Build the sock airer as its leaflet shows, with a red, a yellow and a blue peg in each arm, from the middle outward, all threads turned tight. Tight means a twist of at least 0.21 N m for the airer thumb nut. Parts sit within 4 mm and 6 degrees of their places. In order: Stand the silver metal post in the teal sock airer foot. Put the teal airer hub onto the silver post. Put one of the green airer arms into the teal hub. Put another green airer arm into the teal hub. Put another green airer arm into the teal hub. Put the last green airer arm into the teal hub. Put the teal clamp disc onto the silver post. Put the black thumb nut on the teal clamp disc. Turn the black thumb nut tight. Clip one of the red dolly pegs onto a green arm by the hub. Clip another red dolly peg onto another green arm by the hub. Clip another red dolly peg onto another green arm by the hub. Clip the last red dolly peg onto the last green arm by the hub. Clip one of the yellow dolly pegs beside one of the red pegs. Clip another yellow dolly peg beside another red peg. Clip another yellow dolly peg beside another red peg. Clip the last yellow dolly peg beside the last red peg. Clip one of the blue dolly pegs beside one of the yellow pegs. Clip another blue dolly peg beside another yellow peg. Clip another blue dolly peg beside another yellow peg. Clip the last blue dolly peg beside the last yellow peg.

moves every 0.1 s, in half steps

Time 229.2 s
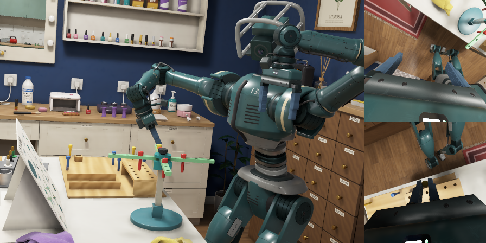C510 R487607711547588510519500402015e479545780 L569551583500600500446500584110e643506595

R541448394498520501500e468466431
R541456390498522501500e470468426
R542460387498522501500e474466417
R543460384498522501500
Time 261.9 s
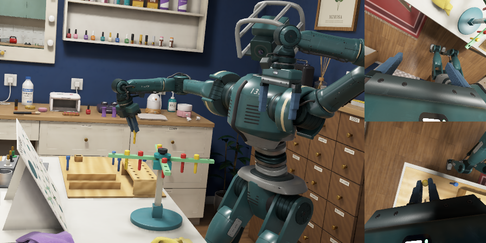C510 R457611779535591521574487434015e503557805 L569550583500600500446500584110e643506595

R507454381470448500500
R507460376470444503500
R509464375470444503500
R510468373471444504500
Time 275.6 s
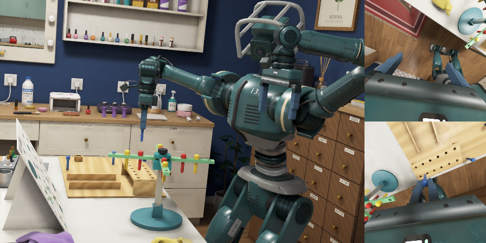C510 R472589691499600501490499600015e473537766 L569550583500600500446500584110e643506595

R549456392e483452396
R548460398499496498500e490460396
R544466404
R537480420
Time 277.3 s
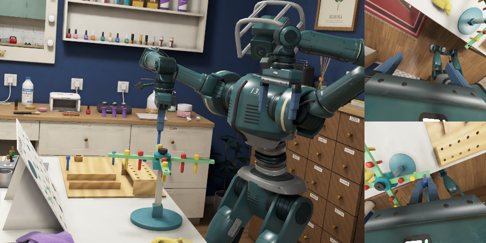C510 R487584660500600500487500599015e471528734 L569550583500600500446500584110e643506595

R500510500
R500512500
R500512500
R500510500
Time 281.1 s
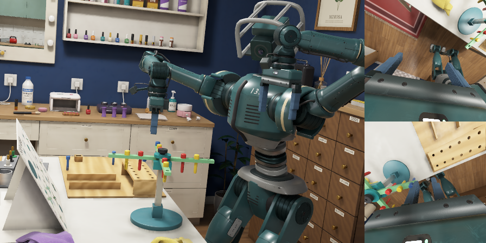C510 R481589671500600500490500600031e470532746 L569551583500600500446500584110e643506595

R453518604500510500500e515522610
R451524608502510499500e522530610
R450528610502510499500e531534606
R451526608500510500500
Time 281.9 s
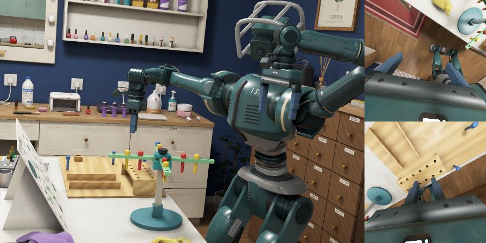C510 R458601722501600499506501600031e485548789 L569550583500600500446500584110e643506595

R450528610501510502500
R449528609501510502500
R449530609502510499500
R451532605502510499500
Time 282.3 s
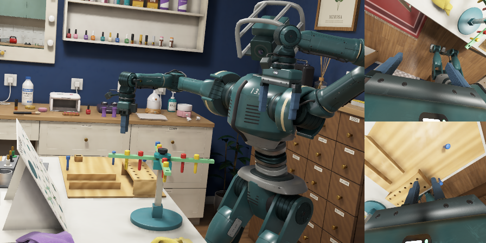C510 R447608746501600500514500599031e496554800 L569550583500600500446500584110e643506595

R453538604501510502500
R457548593501510502500
R460560582501508502500
R474564557501504502500
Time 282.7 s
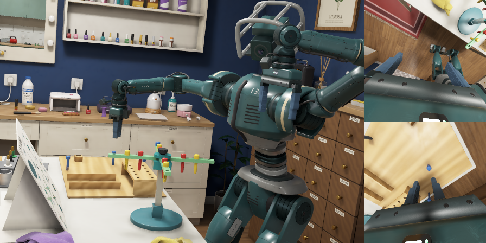C510 R438619765501600500520500598031e502556804 L569550583500600500446500584110e643506595

R486562533
R491548514500502500500
R496530502
R499514498
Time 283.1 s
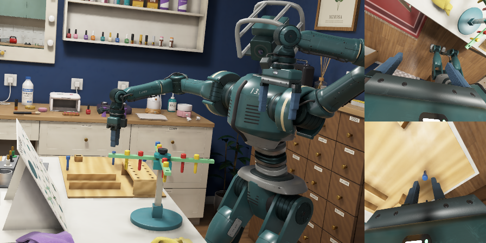C510 R437628768501600500521500598031e501556803 L569550583500600500446500584110e643506595

hold
R502500499
hold
R500502500
R500512500
R500524500
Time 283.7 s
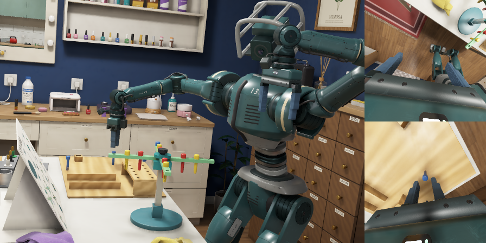C510 R437629768501600500521500598031e500556803 L569550583500600500446500584110e643506595

R498530501
R497530499
R499526498
R500520500
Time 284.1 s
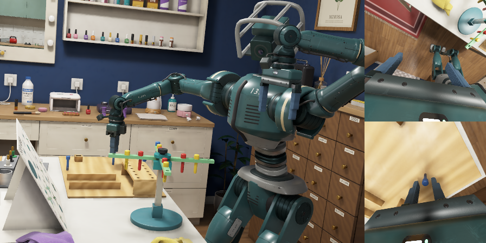C510 R437636768501600500521500598031e499556802 L569550583500600500446500584110e643506595

R501510502
R500504500
hold
R500500500501500502469
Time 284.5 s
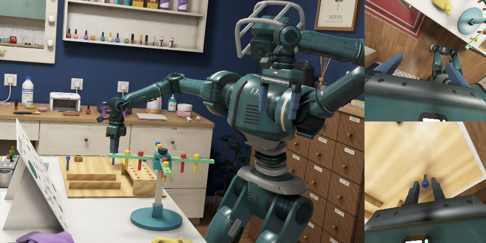C510 R437638768501600500521500598031e498556802 L569550583500600500446500584110e643506595

hold
hold
hold
hold
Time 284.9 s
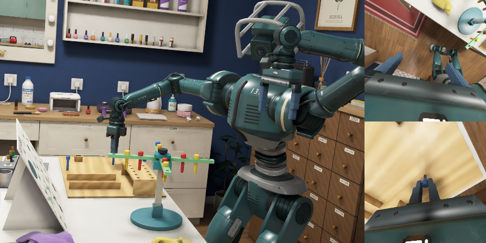C510 R437637768500600500521500598015e499557802 L569550583500600500446500584110e643506595

hold
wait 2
R500482500
R501462497
R506438490
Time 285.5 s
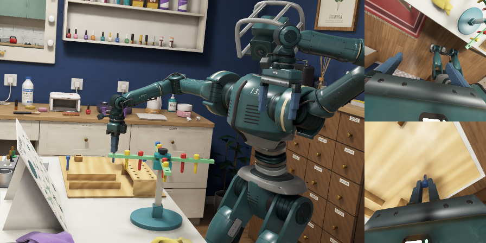C510 R437635768500600500521500598015e500556803 L569550583500600500446500584110e643506595

R514422479
R528416458
R542420435
R554432417501498497500
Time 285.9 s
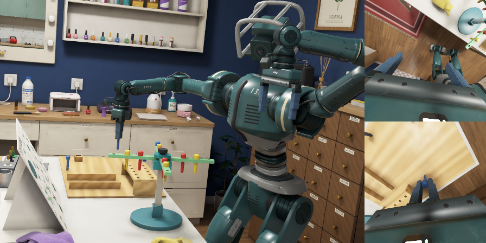C510 R443616759499600500521500598015e502556805 L569550583500600500446500584110e643506595

R560444407
R563456401499498498500
R566464397
R567470396499498498500
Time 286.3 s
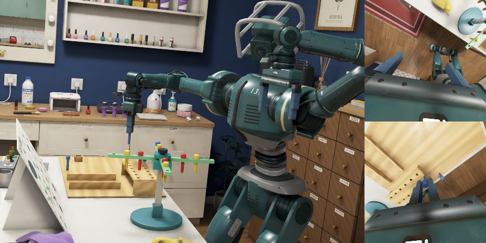C510 R454606741500600500520500598015e497554801 L569550583500600500446500584110e643506595

R568472394e449478455
R566474395499498498500e443468444
R566474395e439468437
R567472396499498498500e438468422
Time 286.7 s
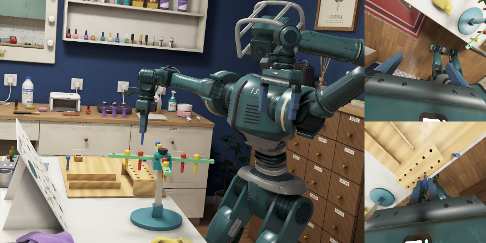C510 R471599715500600500519500598015e485548789 L569551583500600500446500584110e643506595

R567474396e441464409
R567474396499498498500e446462398
R567474396499496498500e454460391
R568472394e462460377
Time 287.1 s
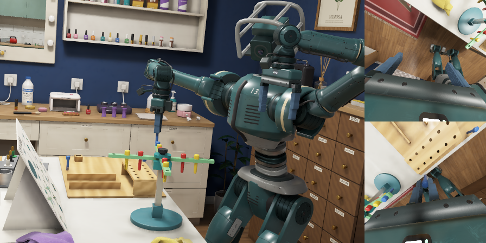C510 R486593693500600501517499599015e473540766 L569550583500600500446500584110e643506595

R566472395e474462378
R565474396497498499500e488464375
R565474396e500466376
R567472396499498498500e512468374
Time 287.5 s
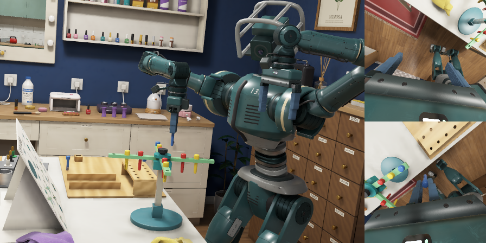C510 R501587670500600501516499599015e470531738 L569550583500600500446500584110e643506595

R568472394e523470377
R567474396497498499500e533476383
R566476397e543480389
R565480400497498499500
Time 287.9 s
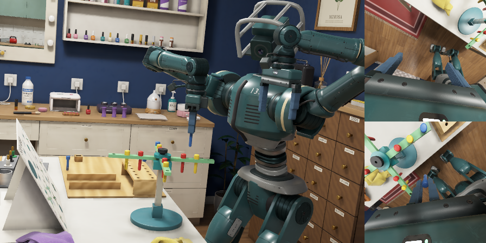C510 R516581647501600500514500599015e477526712 L569551583500600500446500584110e643506595

R559486406500498500500
R548494420500498500500
R538502439497498499500
R522510461
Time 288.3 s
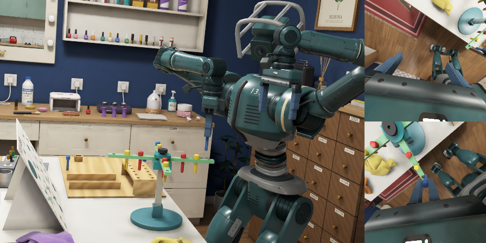C510 R526579631501600501513499599015e488525694 L570551583500600500446500584110e643506595

R509516482
R501512493
hold
R500500500
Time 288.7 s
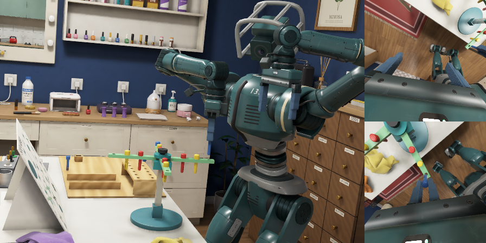C510 R529582627501600500513500599015e489526692 L569550583500600500446500584110e643506595

hold
hold
R501504502
R504508503
R505510502
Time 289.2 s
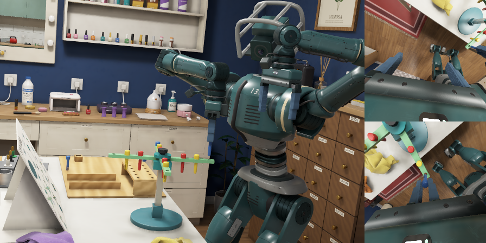C510 R529583628501600500513500599015e489527692 L569550583500600500446500584110e643506595

R504510500
R503512501
R501512502
R500510500
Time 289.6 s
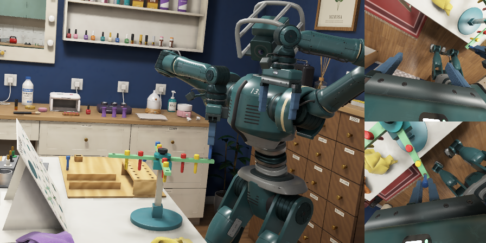C510 R530585628501600500513500599015e489528691 L569550583500600500446500584110e643506595

R500510500
R500512500
R500510500
R500510500
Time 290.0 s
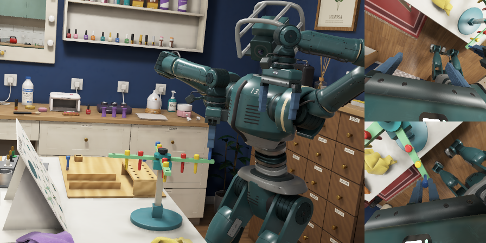C510 R530587628501600500513500599015e488529691 L569550583500600500446500584110e643506595

R500512500
R500512500
R500510500
R500510500
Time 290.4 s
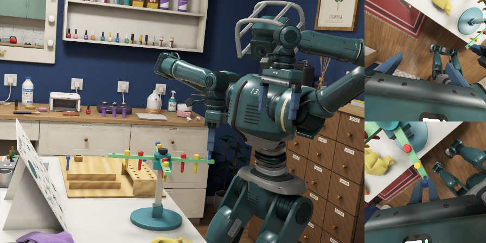C510 R530590628501600500513500599015e488530691 L569550583500600500446500584110e643506595

R500512500
R500512500
R500510500
R500510500
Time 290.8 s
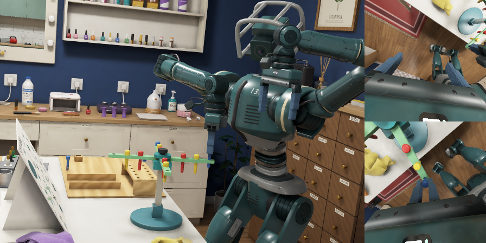C510 R530592628501600500513500599015e488531691 L569550583500600500446500584110e643506595

R500512500
R500512500
R500510500
R500510500
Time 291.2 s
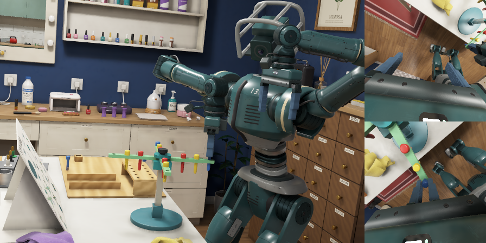C510 R530595628501600500513500599015e488532690 L569550583500600500446500584110e643506595

R500510500
R500510500
R500510500
hold
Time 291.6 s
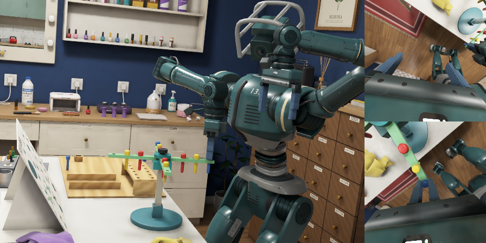C510 R530597628501600500513500599015e487534690 L569550583500600500446500584110e643506595

hold
hold
R500500500500500500513
hold
hold
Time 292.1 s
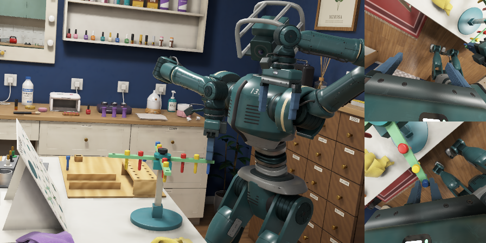C510 R530597628501600500513500599027e487534690 L569550583500600500446500584110e643506595

hold
hold
hold
R500484500
R498468501
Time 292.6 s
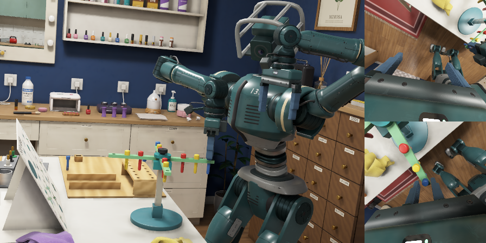C510 R530595628501600500513500599028e488533690 L569550583500600500446500584110e643506595

R489462508501500502500
R473466521500498504500e489474526
R447472542499498507500e473474551
R423478559500498509500e459482572
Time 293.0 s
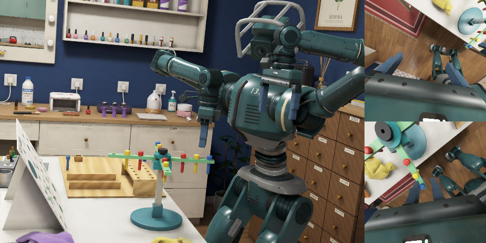C510 R521588634497600499512501599028e484528697 L570551583500600500446500584110e643506595

R407488572500496509500e454490588
R401494578501496511500
R399498578502496512500
R398500577500496513500
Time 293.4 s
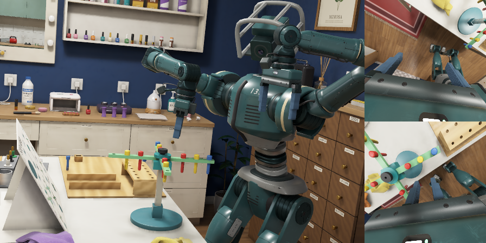C510 R499586651489599499508502600028e475527717 L569550583500600500446500584110e643506595

R398504577499498512500
R399506578501498511500e483510600
R401510578502496512500e492510595
R401512578502496512500e496518595
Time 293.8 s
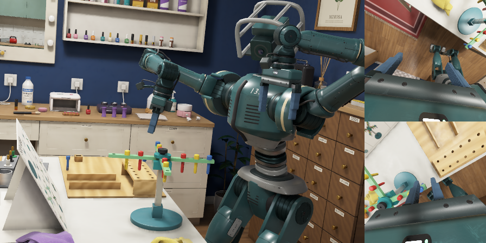C510 R477588668480598499506502600028e470530740 L569551583500600500446500584110e643506595

R399514578502496512500e501524592
R397518579502496512500e507526589
R398520577500498513500e512526582
R398522577500498513500
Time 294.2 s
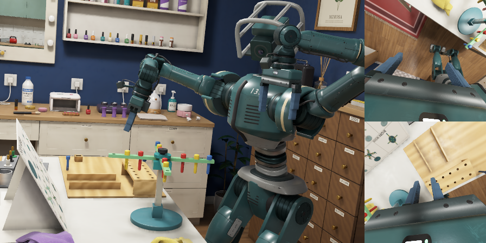C510 R454592686471596498503503600028e472535759 L569551583500600500446500584110e643506595

R400524576502496512500
R402526575501496511500
R402530575501498511500
R403530574502498512500
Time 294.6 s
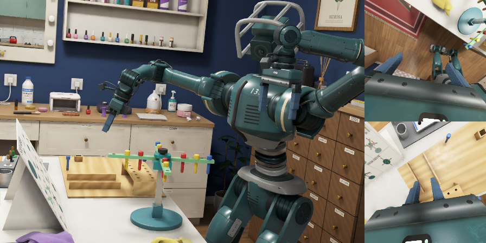C510 R432599702464593498500502600028e475542773 L569550583500600500446500584110e643506595

R403532574500498513500e517518536
R402536575500496513500
R405540573502496512500
R407548572501498511500
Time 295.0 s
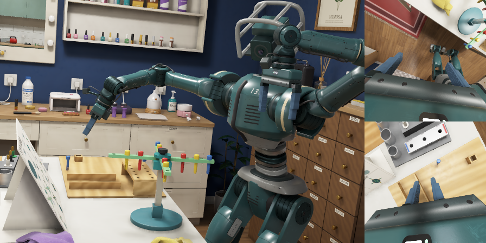C510 R411607719456590498497500600028e478547780 L569550583500600500446500584110e643506595

R411556567499498512500
R423562559501498511500
R443564542
R464562521500498504500
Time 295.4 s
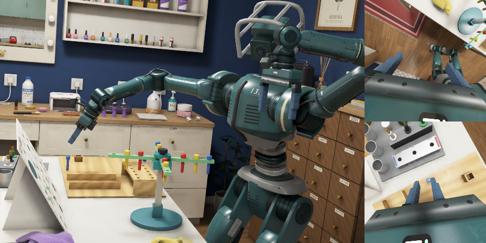C510 R396621730451587499496499600028e478552779 L569550583500600500446500584110e643506595

R482550509
R496532500
R500514496
R501504497
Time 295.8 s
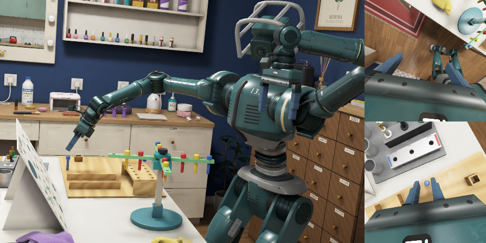C510 R394627731450587498495499600028e476555778 L569550583500600500446500584110e643506595

hold
hold
R500512500e499498498
R498524501e494502494
R498532501e495506491
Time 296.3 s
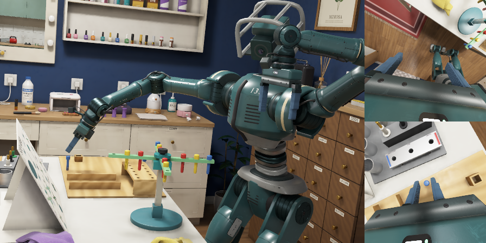C510 R394630731450587498495500600028e476555777 L569551583500600500446500584110e643506595

R498532501e495506491
R500526500e495508491
R500518500
R500510500
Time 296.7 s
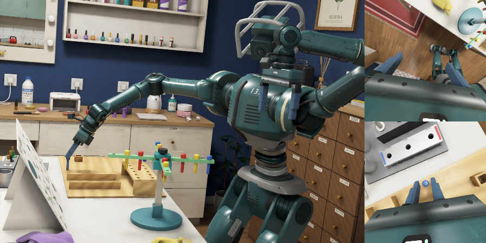C510 R394636731450587498495499600028e475556775 L569550583500600500446500584110e643506595

R500504500
hold
R500500500500500500472
hold
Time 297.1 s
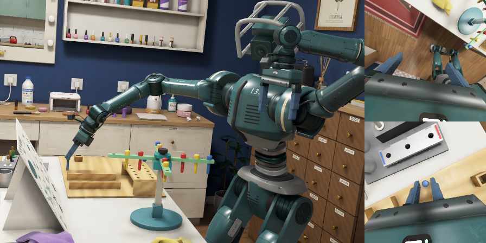C510 R394636731450587498495500600022e475557775 L569550583500600500446500584110e643506595

hold
hold
hold
hold
R500482500
